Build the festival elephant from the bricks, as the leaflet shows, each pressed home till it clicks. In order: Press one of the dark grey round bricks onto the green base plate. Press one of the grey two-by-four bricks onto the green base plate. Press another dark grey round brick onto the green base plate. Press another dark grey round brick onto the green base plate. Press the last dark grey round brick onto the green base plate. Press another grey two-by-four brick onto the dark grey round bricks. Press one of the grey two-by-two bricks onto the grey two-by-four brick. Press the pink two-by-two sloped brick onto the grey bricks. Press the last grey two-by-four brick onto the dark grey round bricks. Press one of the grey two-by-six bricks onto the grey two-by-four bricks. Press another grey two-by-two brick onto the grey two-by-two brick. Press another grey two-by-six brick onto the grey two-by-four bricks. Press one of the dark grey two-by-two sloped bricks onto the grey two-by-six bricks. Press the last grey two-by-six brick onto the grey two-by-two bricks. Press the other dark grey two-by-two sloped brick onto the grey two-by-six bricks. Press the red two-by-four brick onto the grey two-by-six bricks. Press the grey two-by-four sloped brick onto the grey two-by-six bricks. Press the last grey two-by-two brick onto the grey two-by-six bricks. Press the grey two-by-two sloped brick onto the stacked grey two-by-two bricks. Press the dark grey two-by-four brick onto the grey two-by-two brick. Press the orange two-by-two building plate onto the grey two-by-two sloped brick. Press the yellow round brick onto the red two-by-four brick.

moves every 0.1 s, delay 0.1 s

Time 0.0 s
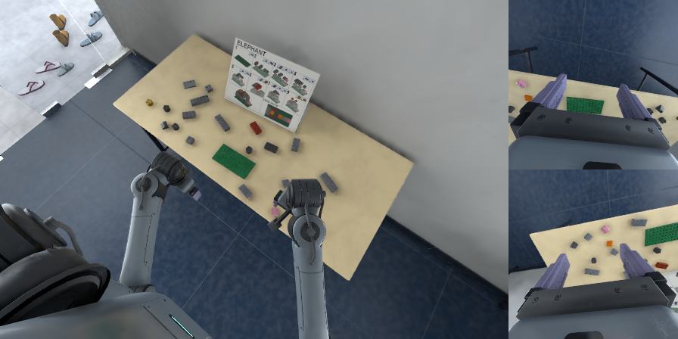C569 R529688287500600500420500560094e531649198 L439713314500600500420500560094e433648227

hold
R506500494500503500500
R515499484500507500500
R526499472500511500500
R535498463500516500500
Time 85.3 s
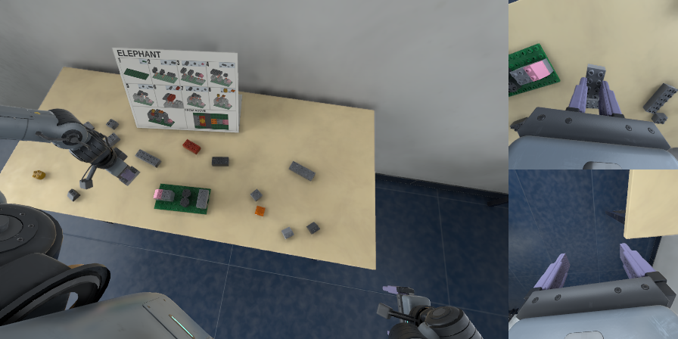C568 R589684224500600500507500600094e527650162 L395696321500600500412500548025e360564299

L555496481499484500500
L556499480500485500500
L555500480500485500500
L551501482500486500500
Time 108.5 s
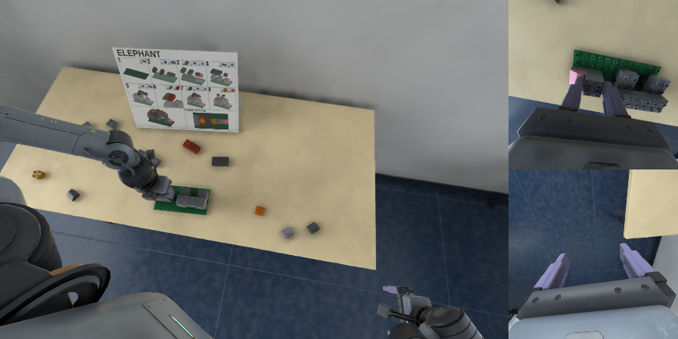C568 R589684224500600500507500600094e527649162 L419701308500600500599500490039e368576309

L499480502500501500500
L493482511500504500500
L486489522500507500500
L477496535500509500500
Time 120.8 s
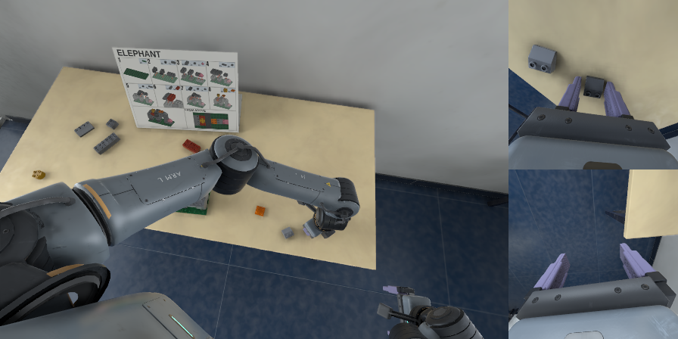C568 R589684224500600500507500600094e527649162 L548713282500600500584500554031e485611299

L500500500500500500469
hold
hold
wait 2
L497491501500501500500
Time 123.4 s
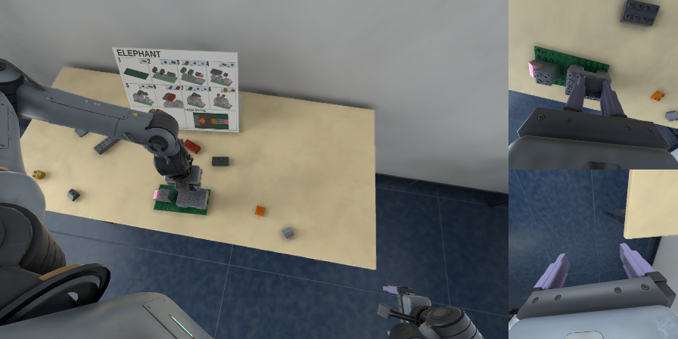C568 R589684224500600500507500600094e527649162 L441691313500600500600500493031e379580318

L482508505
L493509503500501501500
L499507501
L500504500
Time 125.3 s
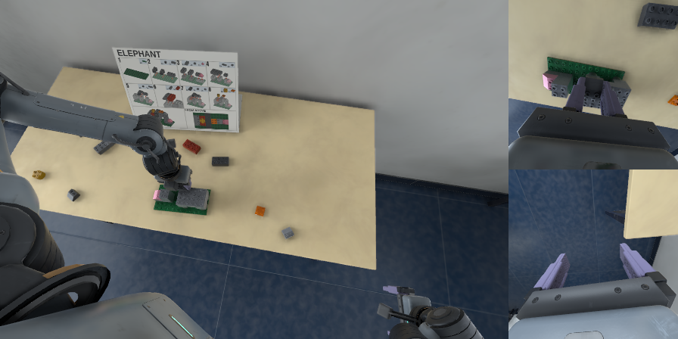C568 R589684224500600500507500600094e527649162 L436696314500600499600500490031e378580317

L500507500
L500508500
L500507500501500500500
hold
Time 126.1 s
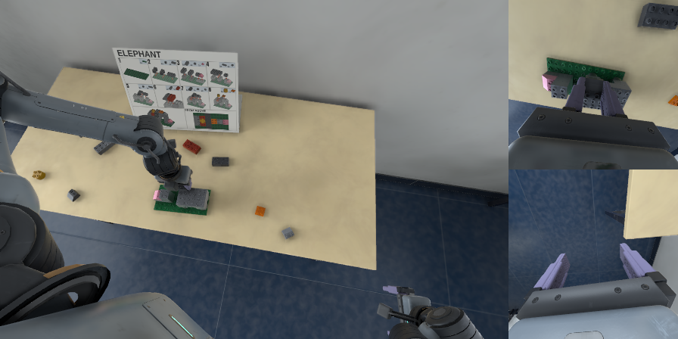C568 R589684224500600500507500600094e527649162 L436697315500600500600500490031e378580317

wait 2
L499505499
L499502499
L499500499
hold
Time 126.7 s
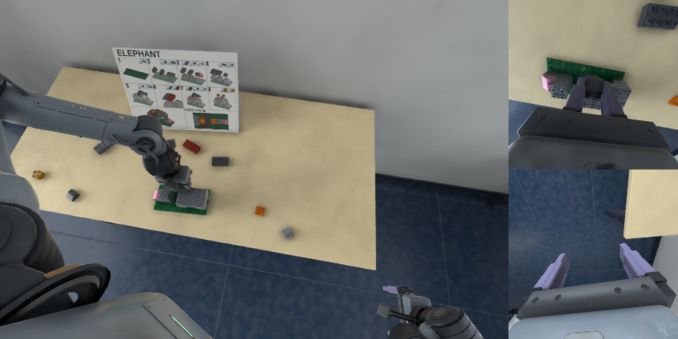C568 R589684224500600500507500600094e527649162 L436697314500600500600500490031e377580317

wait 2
L499501500
L499502500
L499504500
L500506500
L500508500
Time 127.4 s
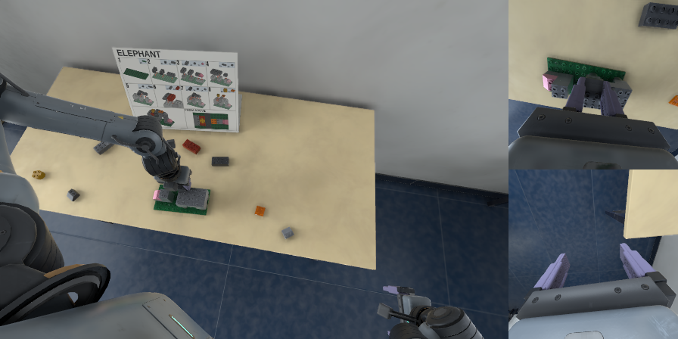C568 R589684224500600500507500600094e527649162 L436697314500600500600500490031e378580317

L500510500
hold
hold
L500506500
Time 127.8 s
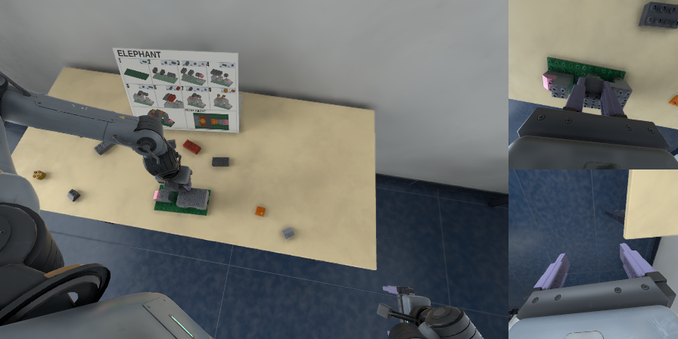C568 R589684224500600500507500600094e527649162 L436697314500600499600500490031e378581317

L500502500
L500501500
L500499501
L501500501
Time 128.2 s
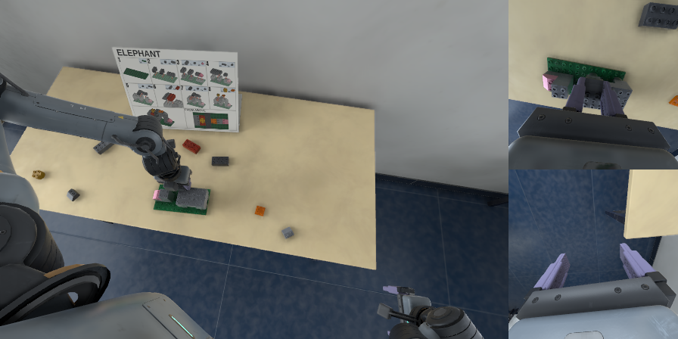C568 R589684224500600500507500600094e527649162 L436696315500600500600500490031e377580317

L501501501
hold
L500501501
L500503500
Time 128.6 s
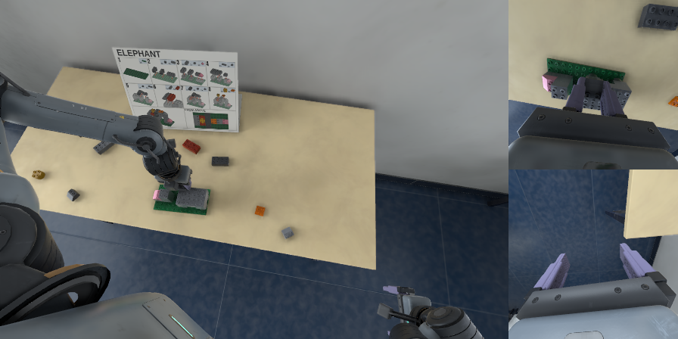C568 R589684224500600500507500600094e527649162 L436697315500600500600500490031e378581317

L500505499
L500506499
L500506499
L500506499
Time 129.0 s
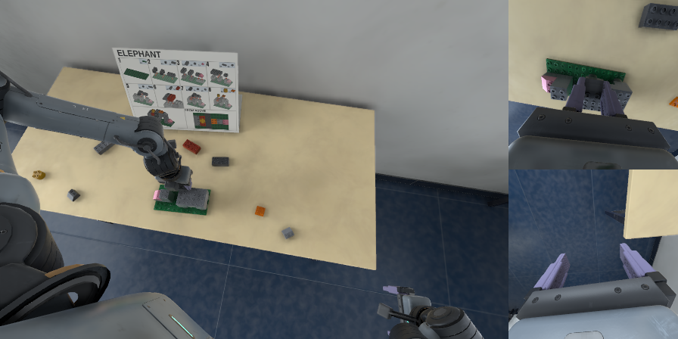C568 R589684224500600500507500600094e527649162 L436698315500600500600500490031e378581317

hold
hold
L500507499
L500508499
L500509499
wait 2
L500505500
L500501500500500500510
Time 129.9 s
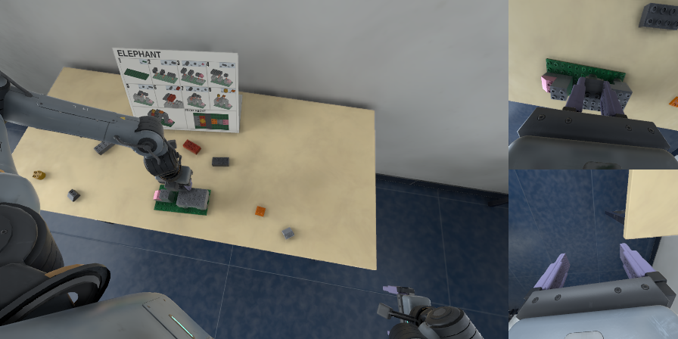C568 R589684224500600500507500600094e527649162 L436698315500600500600500490031e378581317

L500500500500500500508
hold
hold
hold
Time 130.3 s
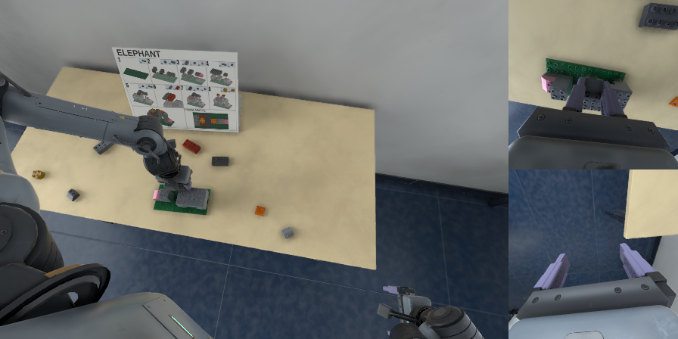C568 R589684224500600500507500600094e527649162 L436698315500600500600500490040e378581317

hold
L500499500
L500494500
L500488500
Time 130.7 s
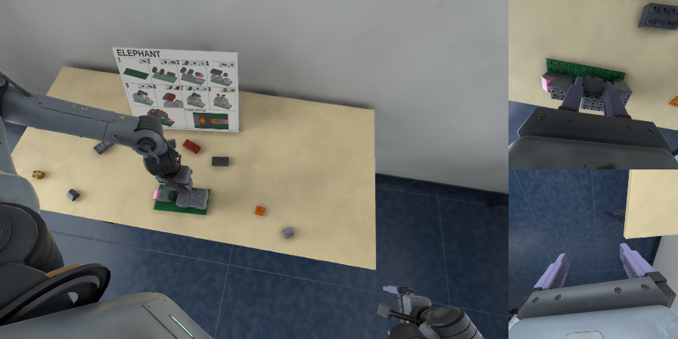C568 R589684224500600500507500600094e527649162 L436696315500600500600500490039e377580317

L500485500
L499486500
L499491496
L500497491
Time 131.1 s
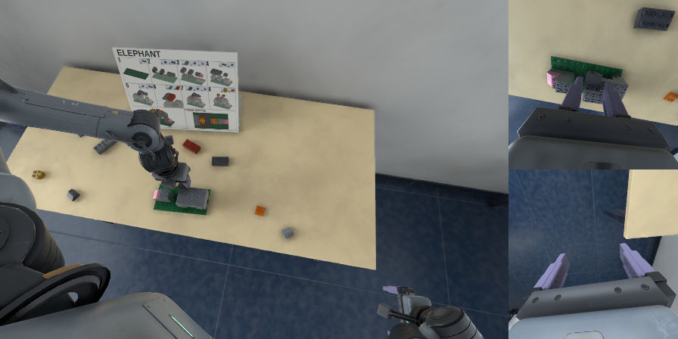C568 R589684224500600500507500600094e527649162 L436691314500600500600500490039e375578315

L499500493
hold
L500500500
L500500500500500500473
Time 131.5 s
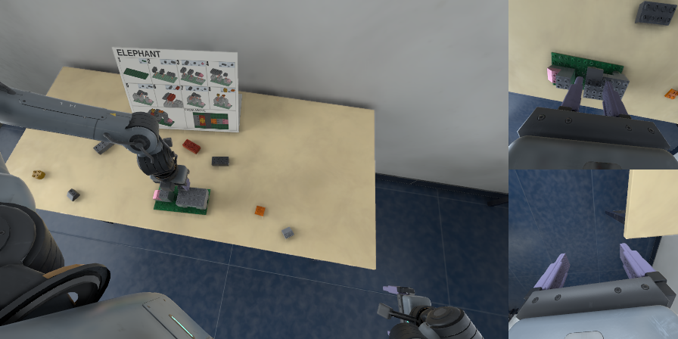C568 R589684224500600500507500600094e527649162 L436691313500600500600500490039e375578315

hold
hold
hold
hold
hold
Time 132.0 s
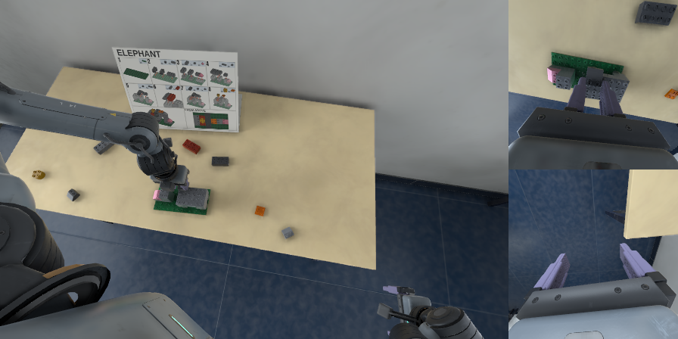C568 R589684224500600500507500600094e527649162 L436691312500600500600500490012e375578315

hold
hold
L501502500
L501503500
L500503499
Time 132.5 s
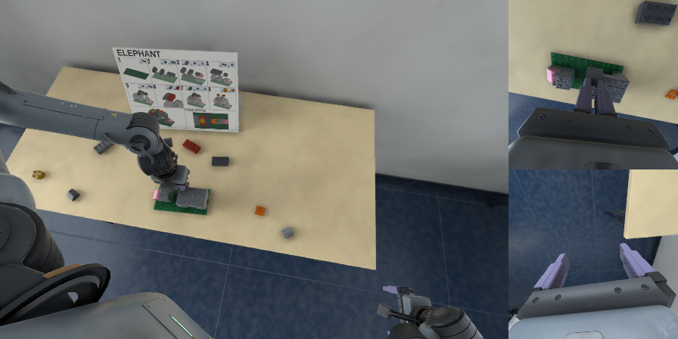C568 R589684224500600500507500600094e527649162 L436692312500600500600500490012e375578315

L500503500
L500504500
L500504500
L500504500e503499503
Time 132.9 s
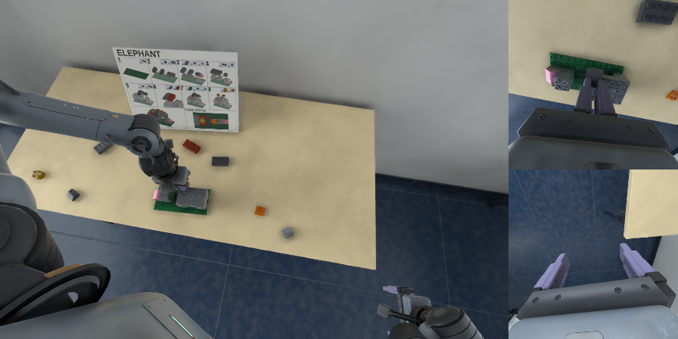C568 R589684224500600500507500600094e527649162 L436693312500600500600500490012e376579316

L500504500
L500505500
L500506500
L500508500
L500510500
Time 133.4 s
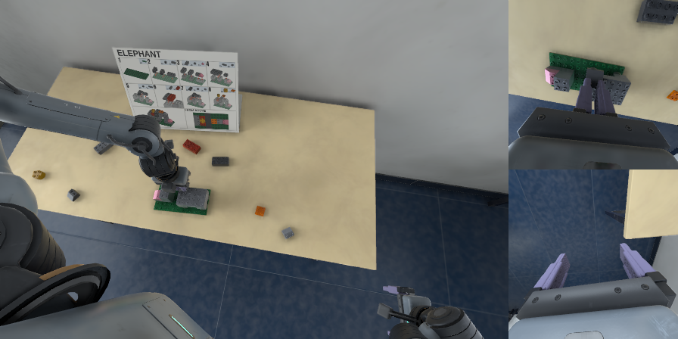C568 R589684224500600500507500600094e527649162 L436693312500600500600500490012e376579316

hold
L500511500
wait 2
L500505500
L499499501
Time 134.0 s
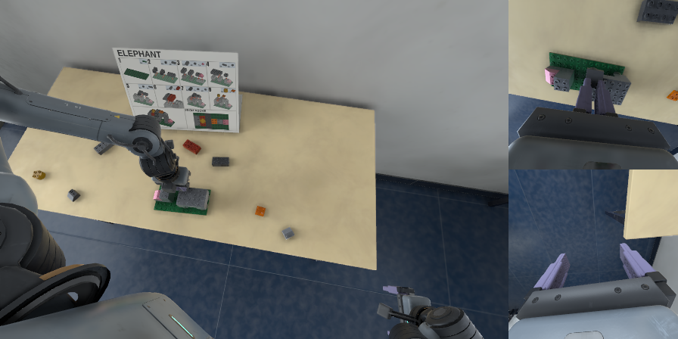C568 R589684224500600500507500600094e527649162 L436693312500600500600500490012e376579316

L495493503501501500500
L488488507501503500500
L475491516500506500500
L463497523500508500500
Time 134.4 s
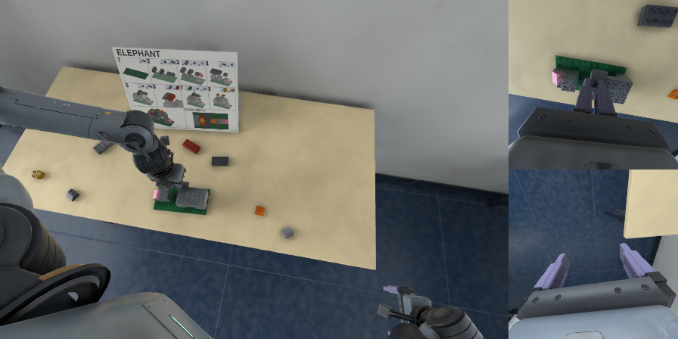C568 R589683224500600500507500600094e527649162 L428689317500600500599500484012e371575312

L455502526500509500500
L453505528500509500529
L453507529500509500500
L453508528500510500500
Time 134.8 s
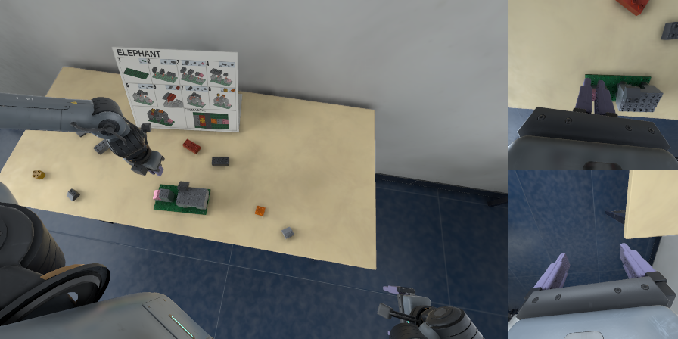C568 R589684224500600500507500600094e527649162 L407692330500600500595500470019e363569304

L453509528500510500500
L453509528500510500500
L454508529501510500500
L453508528501510500500
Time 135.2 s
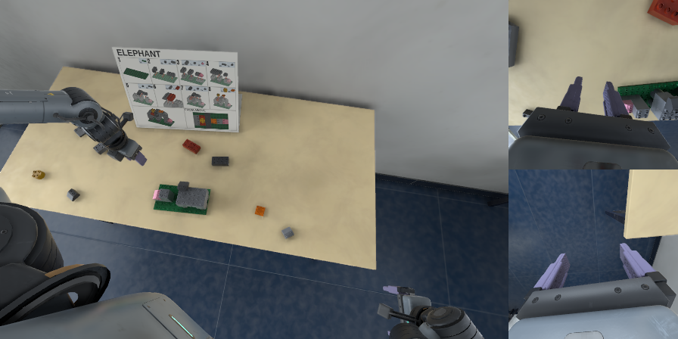C568 R589684224500600500507500600094e527649162 L389695341500600500590500457041e361568302

L453509528500510500500
L453509528500510500500
L454509529500510500500
L454509528500509501500
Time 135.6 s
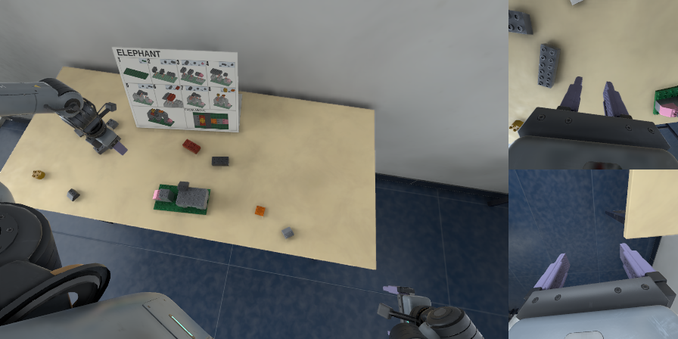C568 R589684224500600500507500600094e527649162 L368699353501600499583499444041e364571305

L458509525501508501500
L463509523501508500500
L474510515500506500500e516517513
L487512508500503501500e514512509
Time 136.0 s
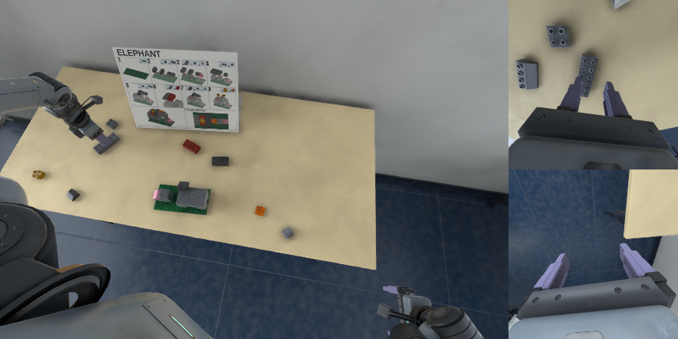C568 R589684224500600500507500600094e527649162 L352704362501600499576499435041e371579311

L495510504
L498507500
L499503499
L500502500
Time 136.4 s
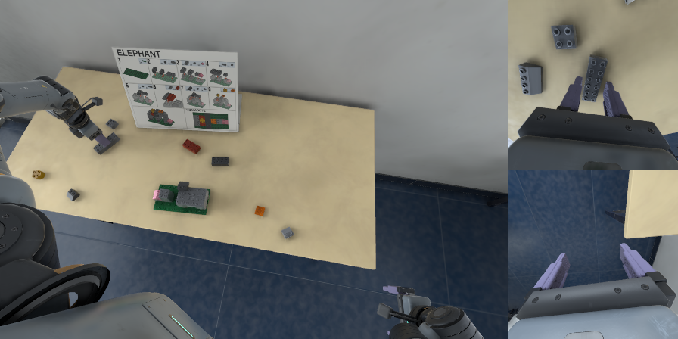C568 R589684224500600500507500600094e526649162 L350707363500600500575500434041e373582313

hold
hold
L500502500500501500500
L500503500500502500500
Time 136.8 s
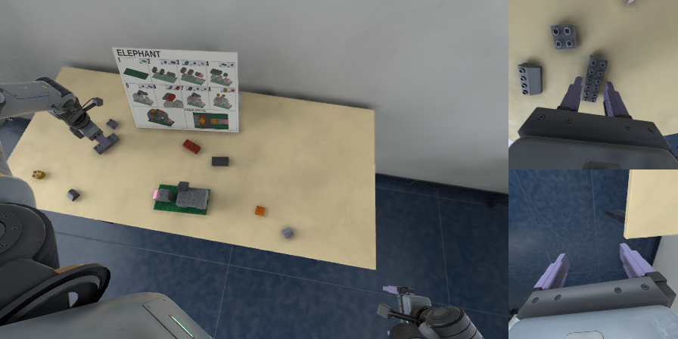C568 R589684224500600500507500600094e527649162 L350707363500600500575500434041e374583313

L501505500
L500505500
L499504500
hold
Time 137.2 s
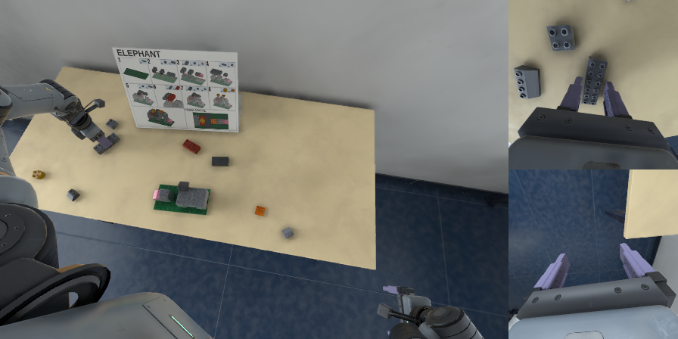C568 R589684224500600500507500600094e527649162 L350709363500600500574500433041e375585314

hold
L500500500501501500460
hold
L500501500500500500500
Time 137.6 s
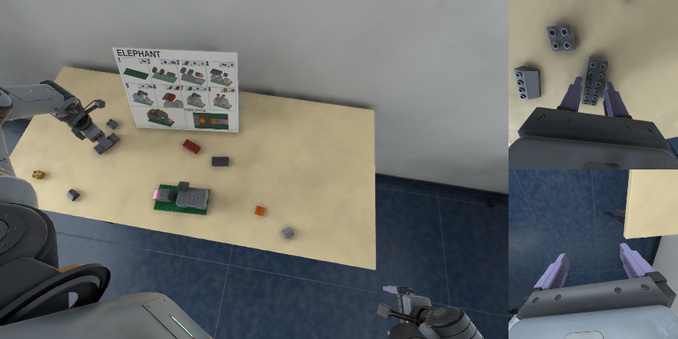C568 R589684224500600500507500600094e527649162 L350710363500600500573500432041e374584313

hold
hold
hold
hold
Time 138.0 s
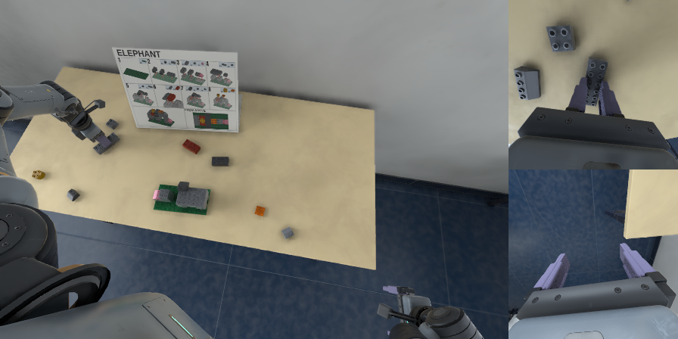C568 R589684224500600500507500600094e527649162 L351710363500600500574500432025e375585314

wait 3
L500489500500498500500
L501479499500495500500
L507477494500489500500
L517482486499482500500
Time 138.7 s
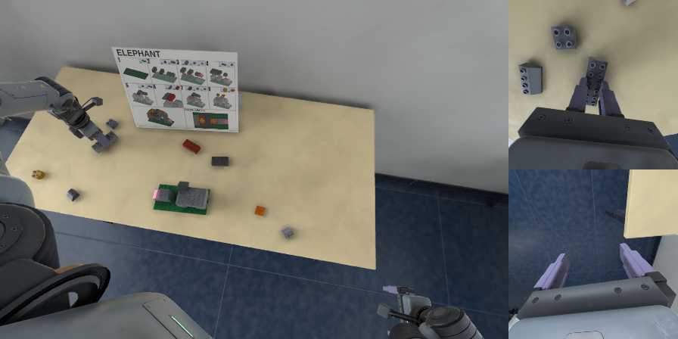C568 R589684224500600500507500600094e526649162 L351704363500600501577501437025e370578311

L527487479499476499500
L534490476500473499500
L536491474500472500500
L536491473500471500500
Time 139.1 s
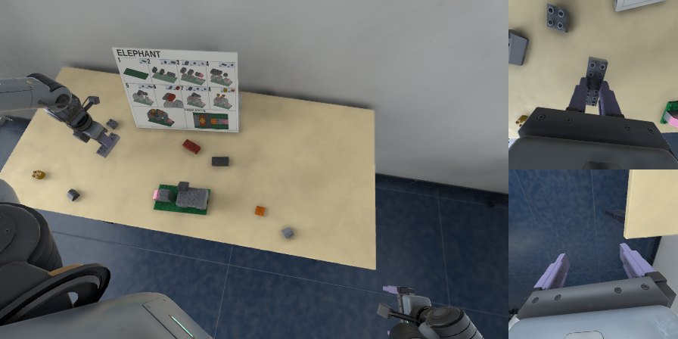C568 R589684224500600500507500600094e527649162 L364698353500600500595500469025e363570304

L536491473500471500500
L536492473499471499500
L536492473499471499500
L535492473500471500500e494496492
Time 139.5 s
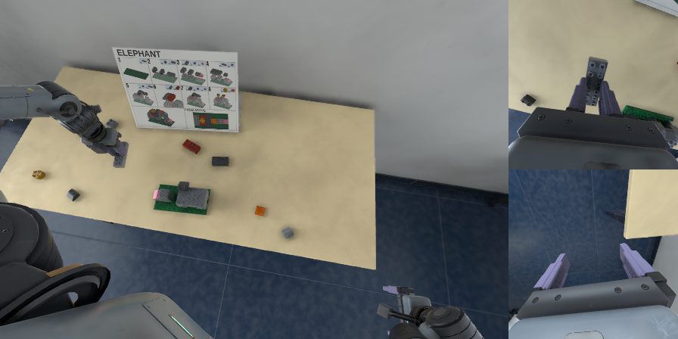C568 R589684224500600500507500600094e527649162 L380694342500600500599500514025e359566299

L536491474500471500500e495498493
L536491473500471500500e497500496
L536492473500471500500e499500498
L535492473499471499500e501502501
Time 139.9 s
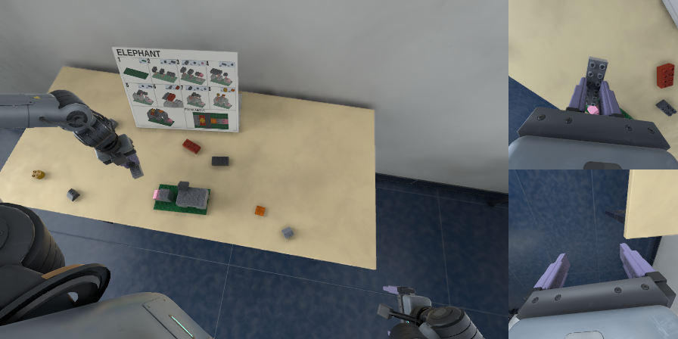C568 R589683224500600500507500600094e527649162 L396690330499600501584500555025e358565297

L535492473499471499500e503503504
L536492474500471500500e505505508
L537492474500471500500
L536494473500471500500
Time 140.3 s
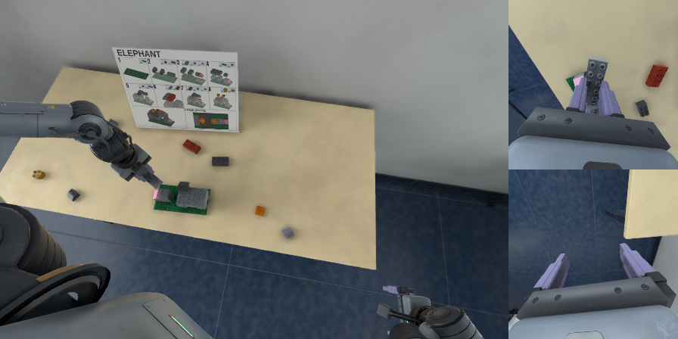C568 R589684224500600500507500600094e527649162 L414686316500600501547499588025e360567300

L533498474499473500500
L530502478499476499500
L520508486500482500500
L509513493500490500500
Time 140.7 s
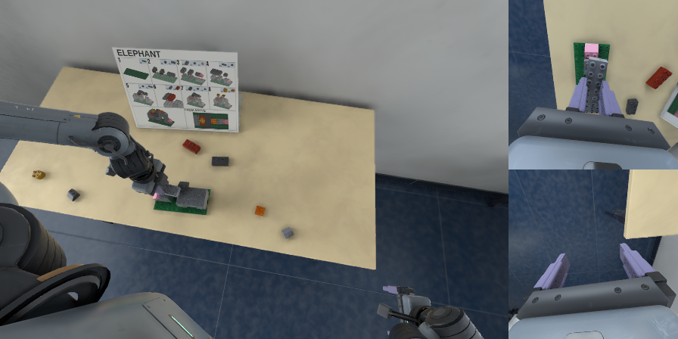C568 R589684224500600500507500600094e527649162 L426687307500600500514500599025e366572308

L503512497500495500500
L500508499
L499505500
L500503500
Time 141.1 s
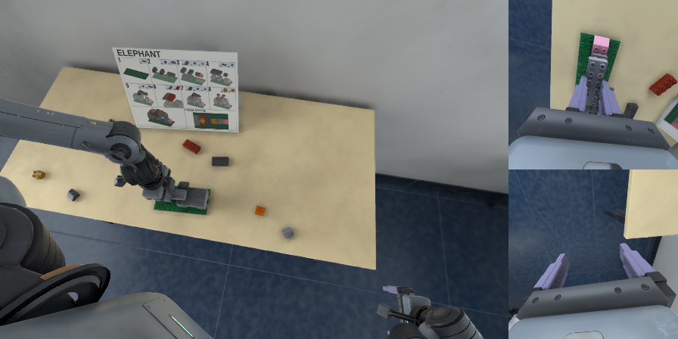C568 R589684224500600500507500600094e527649162 L427691306500600500509500600025e368574310

hold
L500501501
hold
hold
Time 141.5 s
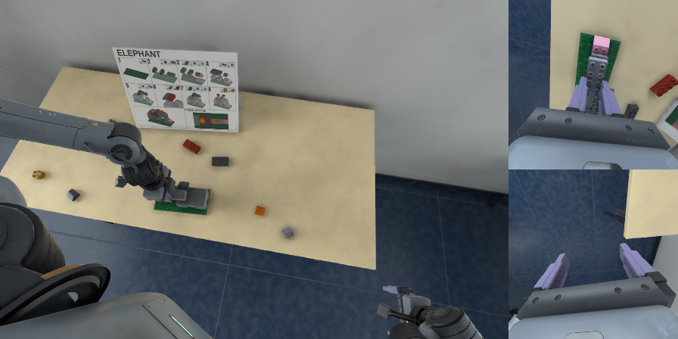C568 R589684224500600500507500600094e527649162 L427692306500600500509500600025e369574310

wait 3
L500501501
L500501503500501500500
L499501502
L499502501
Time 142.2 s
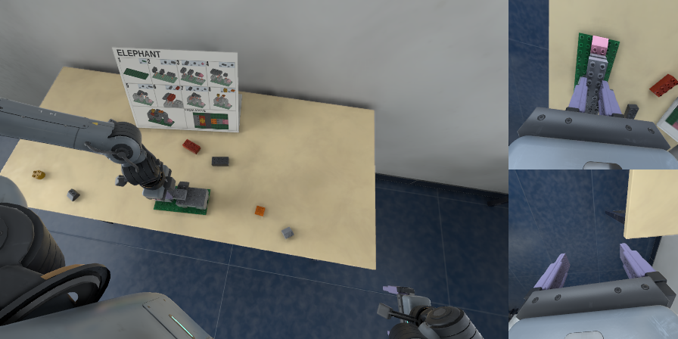C568 R589684224500600500507500600094e527649162 L427692307500600500510500599025e369574310

L500503500
L500503500
L500503500
L500503499
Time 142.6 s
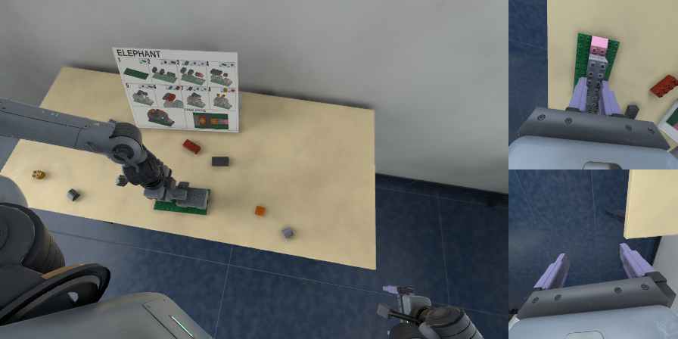C568 R589684224500600500507500600094e527649162 L427693307500600500510500599025e369575310

hold
hold
L500505499
L500507499
L500509499
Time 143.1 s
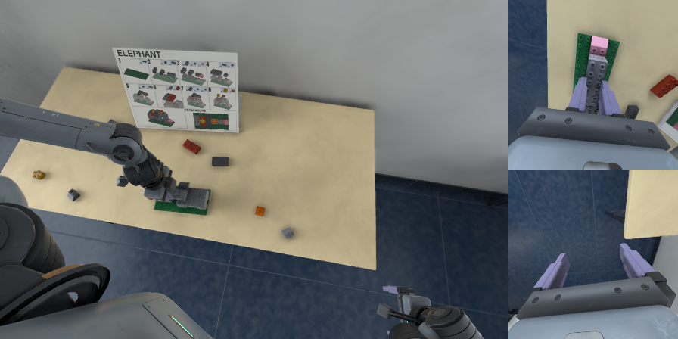C568 R589684224500600500507500600094e527649162 L427694307500600500510500599025e369575311

L500510499
hold
hold
L500503500
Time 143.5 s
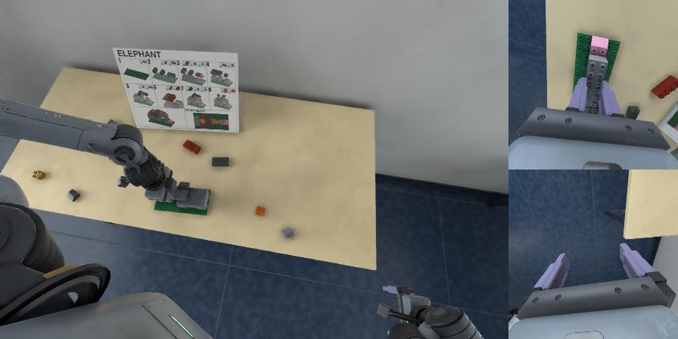C568 R589684224500600500507500600094e527649162 L427694307500600500510500599025e370576311

L500500500500500500510
L500499500500500500508
hold
hold
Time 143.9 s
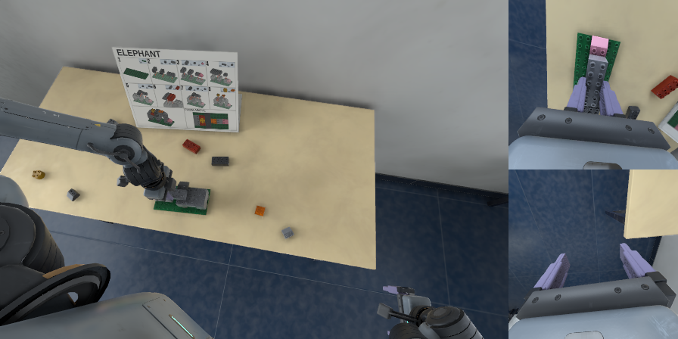C568 R589684224500600500507500600094e527649162 L427694307500600500510500599034e369575311

L500499500
L497492500500504500500
L492486500500509500500
L479489501500515500500
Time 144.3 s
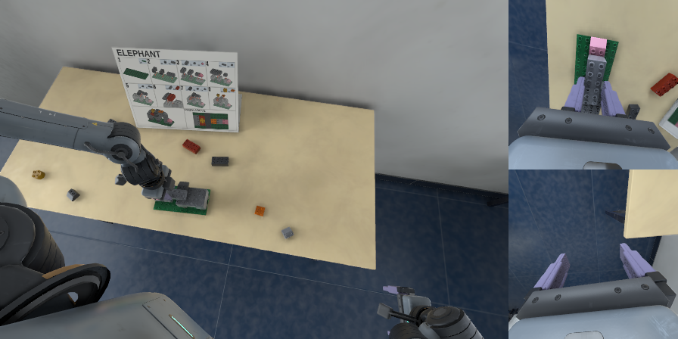C568 R589684224500600500507500600094e526649162 L425691307500600500517500599033e367573308

L465495501500522500500
L456499500500526500500
L452502501500528500514e477482468
L452505502500529500500e482484471
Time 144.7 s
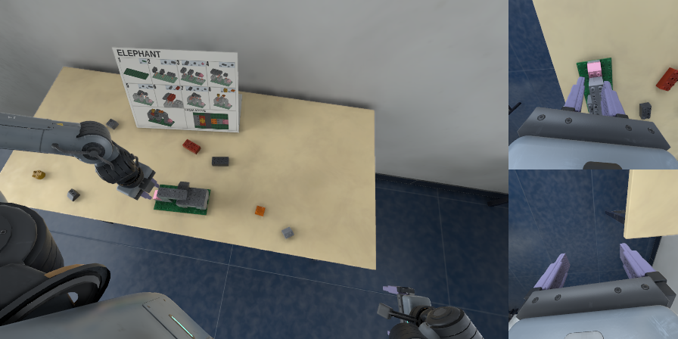C568 R589684224500600500507500600094e527650162 L407690308500600500552500585033e357565296

L454506501500529500500e487486476
L453507501500529500500
L452508501500529500500
L453508502500529500500
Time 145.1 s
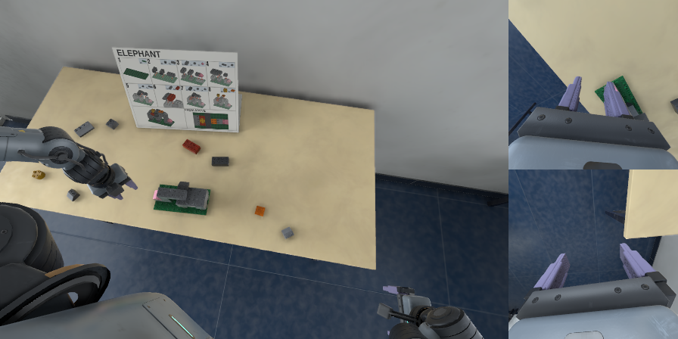C568 R589684224500600500507500600094e526649162 L384694308500600500586500550047e353559287

L454508502500530500500
L453508501500530500500
L453508501501529500500e499497497
L453507502501529500500e500500500
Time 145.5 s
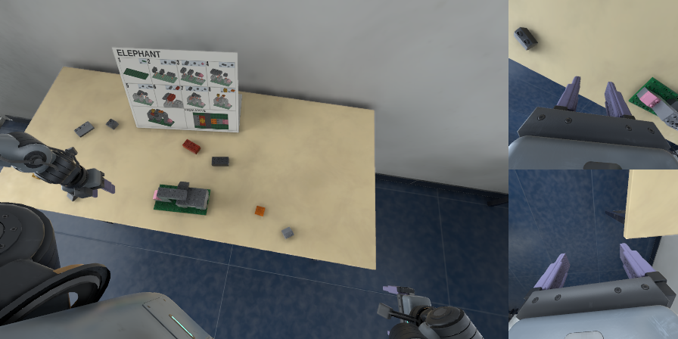C568 R589684224500600500507500600094e526649162 L365697309500600500599500513047e352556285

L453507501500529500500e502502505
L453508501500529500500e503503507
L454508501500529500500
L455508501500528501500
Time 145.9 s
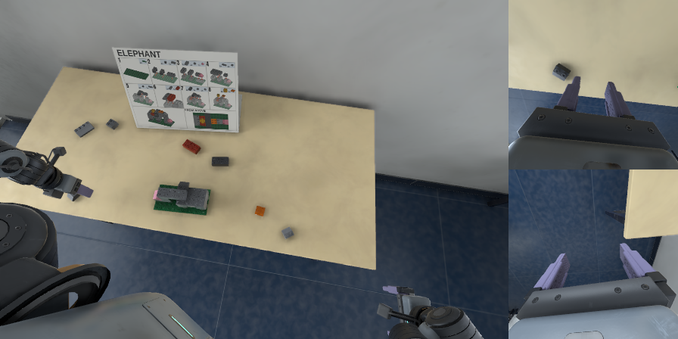C568 R589684224500600500507500600094e527649162 L342701309500600500593500464047e354558289

L459509502501526501500e510513521
L470511502501519500500e511517522
L483513500500512500500e509517516
L493511500500506500500e506514509
